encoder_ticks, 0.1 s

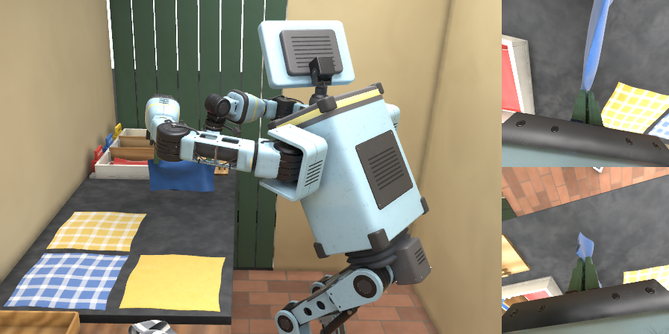R joints 122 -11 -79 72 83 -94 41, 485 156 958, 11 10 -99, -66 76 1, 2. L joints 128 40 -90 80 -92 95 -99, 618 287 959, 11 8 -99, -66 75 -1, 2. Torso joints 360. Base. Camera -676 1304 1569, 60 -72 -36, -76 -65 3
3436,1925,1154,2865,2988,975,2513,2,3509,2504,1024,2957,996,3124,917,2,360,0,0,2048

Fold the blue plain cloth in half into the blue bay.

3436,1926,1154,2865,2988,975,2513,3,3509,2504,1024,2956,996,3124,917,3,360,0,0,2048
